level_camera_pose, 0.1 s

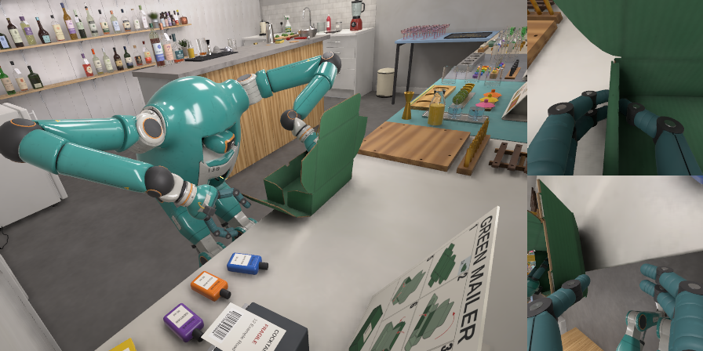R -121 488 690, 69 69 24, -55 70 -45, 64, tips 0 -41 145, 12 40 146, -12 40 146. L 204 488 925, 63 60 -50, -65 5 -76, 5, tips 0 10 144, 12 -12 146, -12 -11 145. Base. Camera 1326, -5 47 88, 99 11 0
R470622422569569524445570455064t500500500i500500500m500500500 L551622481563560450435505424005t500500500i500500500m500500500 B500500500

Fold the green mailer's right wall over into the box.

R479614425570566526449572453066t500498500 L551624482564559451436505424001t500492497i500509497m500507497
